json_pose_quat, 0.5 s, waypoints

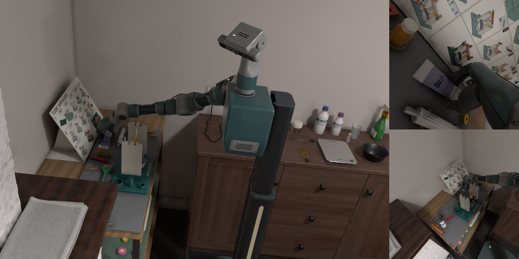R 668 -431 34, -6 -36 -93, 100 0 -6, 36, tips 15 21 125, 24 73 125, 6 72 126, -10 40 66, -21 39 60. Base. Camera 239 1293 1194, -1 -85 -52, -99 -5 10
{"arm": {"position": [0.668, -0.431, 0.034], "rotation": [0.108, 0.691, 0.698, -0.151], "gripper": 0.036, "thumb": [0.015, 0.021, 0.125], "index": [0.024, 0.073, 0.125], "middle": [0.006, 0.072, 0.126], "ring": [-0.010, 0.040, 0.066], "little": [-0.021, 0.039, 0.060]}, "base": [0.000, 0.000, 0.000]}

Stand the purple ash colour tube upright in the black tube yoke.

{"arm": {"position": [0.669, -0.431, 0.035], "gripper": 0.015, "thumb": [0.016, 0.031, 0.123], "index": [0.024, 0.067, 0.125], "middle": [0.006, 0.066, 0.125], "ring": [-0.010, 0.040, 0.065], "little": [-0.021, 0.039, 0.059]}}
